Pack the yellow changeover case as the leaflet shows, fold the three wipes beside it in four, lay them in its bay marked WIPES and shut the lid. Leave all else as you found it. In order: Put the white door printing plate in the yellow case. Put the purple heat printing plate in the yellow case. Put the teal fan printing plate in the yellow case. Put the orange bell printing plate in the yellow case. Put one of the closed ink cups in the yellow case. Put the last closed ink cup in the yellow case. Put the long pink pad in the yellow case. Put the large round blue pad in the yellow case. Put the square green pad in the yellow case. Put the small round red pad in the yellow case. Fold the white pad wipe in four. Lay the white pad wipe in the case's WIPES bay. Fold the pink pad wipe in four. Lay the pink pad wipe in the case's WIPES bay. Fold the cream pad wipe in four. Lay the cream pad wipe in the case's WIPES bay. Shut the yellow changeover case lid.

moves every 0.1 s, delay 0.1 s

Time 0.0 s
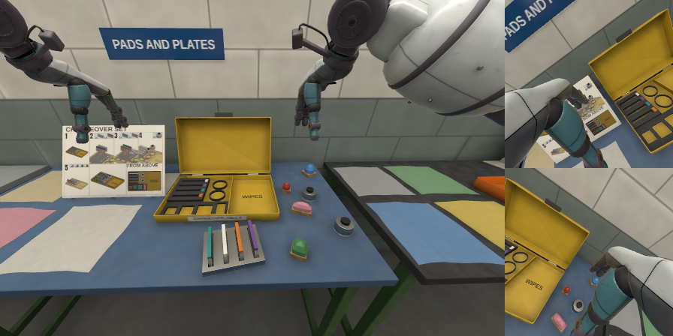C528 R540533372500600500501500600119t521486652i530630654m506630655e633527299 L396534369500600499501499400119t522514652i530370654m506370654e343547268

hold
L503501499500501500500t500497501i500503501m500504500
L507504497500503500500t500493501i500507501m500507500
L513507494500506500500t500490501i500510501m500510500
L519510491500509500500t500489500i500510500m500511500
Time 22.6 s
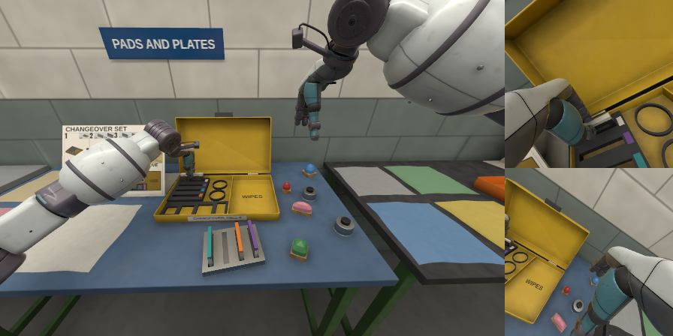C528 R540533372500600499500501600119t521486652i530630654m506630655e633527299 L432598415502600505512505401000t522454653i524431655m509444578e370577295

L500504500
L500503500
L500501500
hold
hold
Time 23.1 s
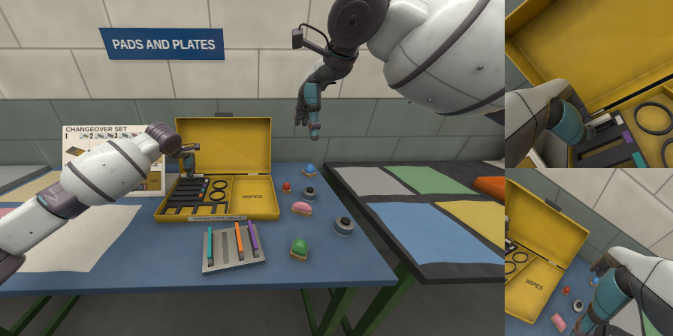C528 R540533372500600500500500600119t521486652i530630654m506630655e633527299 L432599415502600505512505401000t522454653i524431655m509444578e370577295

Lt504487496i502513495
L500501499t500501500i500501500
L500500499i500499500
L500500499
Lt501500500i500500499
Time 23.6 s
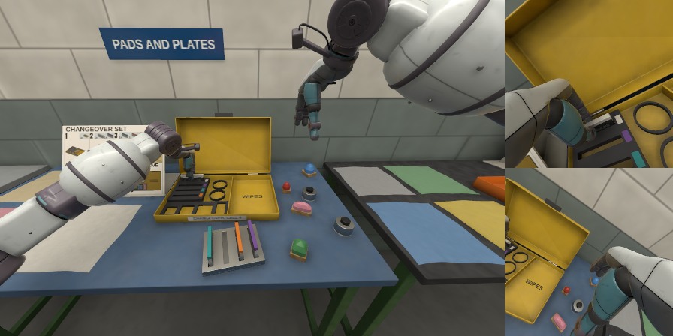C528 R540533372500600500500500600119t521486652i530630654m506630655e633527299 L432599415502600505512504401000t521456653i524429655m509444578e370577295

Lt501501500i500500499
L499496500t500505500i499496500m500500501
L500493500t500506500i499494500m500500502
L500494500t500504500m500501505
Lt500501500i500498500m500502510
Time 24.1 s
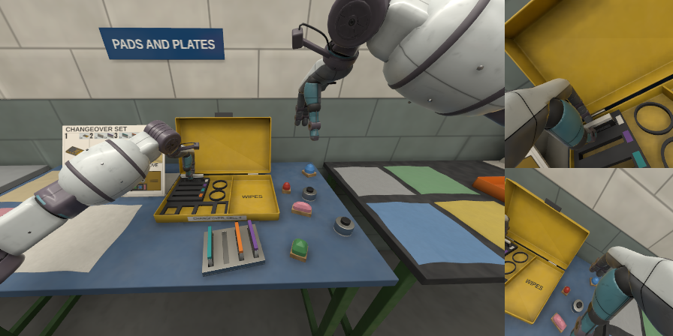C528 R540533372500600500500500600119t521486652i530630654m506630655e633527299 L432598414502600505512505401007t521461653i524424655m509444580e370577295

Lt500499500m500501506
L500500500m500502506
L500499500m500501504
L500494499m500501504
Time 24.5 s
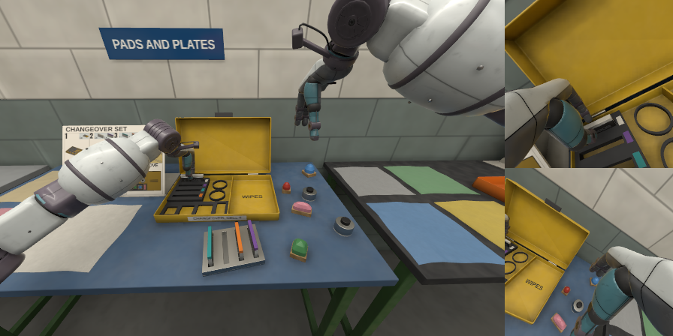C528 R540533372500600500500500600119t521486652i530630654m506630655e633527299 L432598414502600505512504401006t521461653i524423655m509446587e370577295

L500488499m500500503
L501480497500501500500m500499502
L504476494500502500500
L510479487500506500500
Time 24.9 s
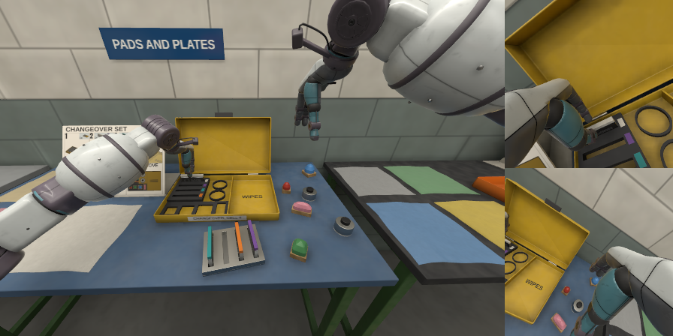C528 R540533372500600500500500600119t521486652i530630654m506630655e633527299 L432593414502600505511504401006t521461653i524423655m509447592e370575295

L517486480499510501500e493492496
L522493474499513501500e492496494
L525497471499515500500
L527500469499516500500
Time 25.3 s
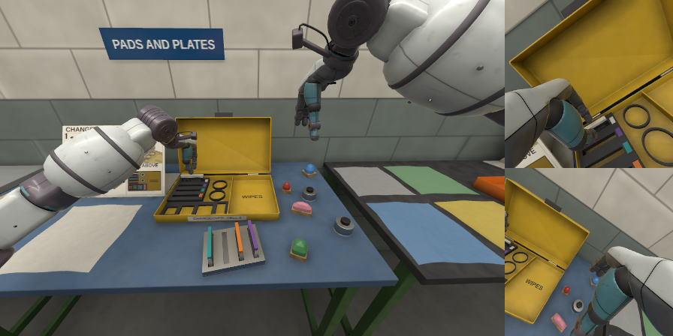C528 R540533372500600500500500600119t521486652i530630654m506630655e633527299 L440586405501600504496504400006t521461653i524423655m509446593e367573293

L527500470499516500500
L527500470499516500500
L527500469499516500500
L527500469499516500500
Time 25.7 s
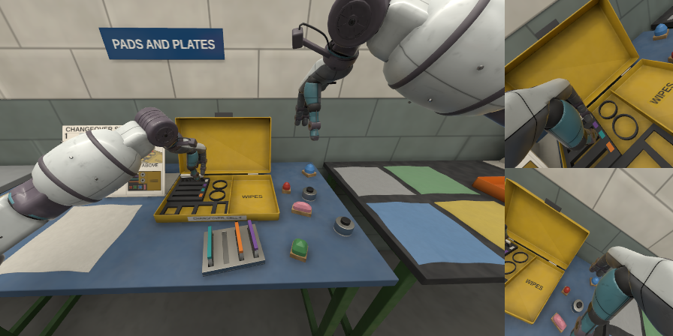C528 R540533372500600500500500600119t521486652i530630654m506630655e633527299 L451586392501600504473504404006t521461653i524423655m509446593e365574291

L527500469499516500500e497499497
L527500470499517500500
L527499470499517500500
L528500469498516500500
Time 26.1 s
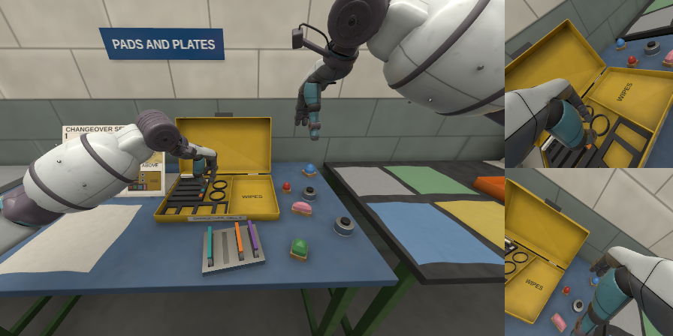C528 R540533372500600500500500600119t521486652i530630654m506630655e633527299 L463586379501600503450503413006t521461653i524423655m509446593e364575290

L528500469499516500500
L527500470499516500500
L527500470499516500500
L528500469499516500500
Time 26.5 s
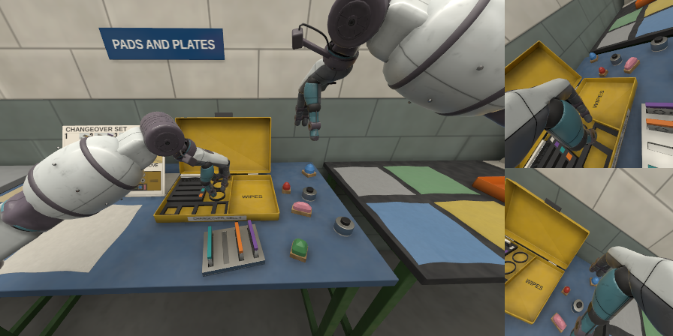C528 R540533372500600499500501600119t521486652i530630654m506630655e633527299 L474586366501600502432502427006t521461653i524423655m509446593e366576291

L528500469499516500500
L527500469498516501500
L527500470498516501500
L528499470499517500500e511501510
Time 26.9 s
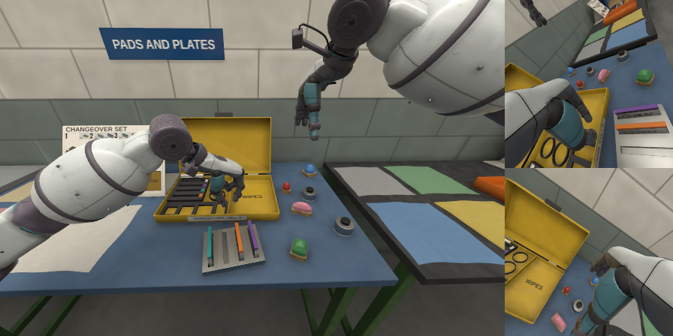C528 R540533372500600500500500600119t521486652i530630654m506630655e633527299 L486586352500600501417501445006t521461653i524423655m509446593e370578295

L527500470499516500500
L526502471499515500500
L523506474499514500500
L516513482499510500500
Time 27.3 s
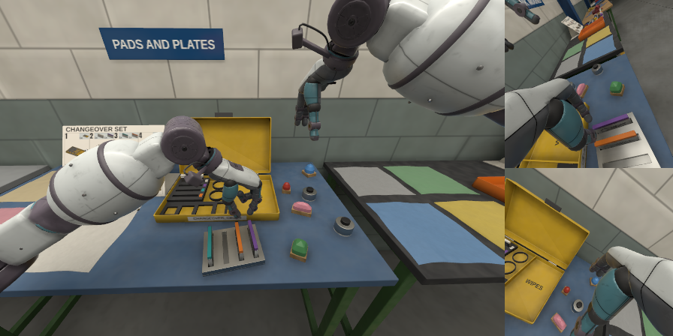C528 R540533372500600500500500600119t521486652i530630654m506630655e633527299 L496586341500600501407500463006t521461653i524423655m509446593e374578298

L509520490499505500500
L503520496
L501516499
L500508500
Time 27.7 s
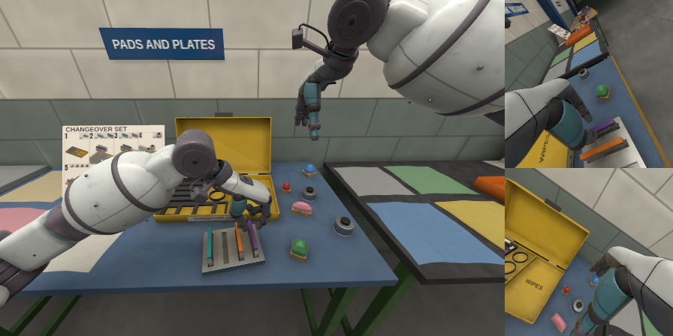C528 R540533372500600500500500600119t521486652i530630654m506630655e633527299 L500592336500600500404500472006t521461653i524423655m509446593e377583298

hold
L500500500
hold
hold
L500502501
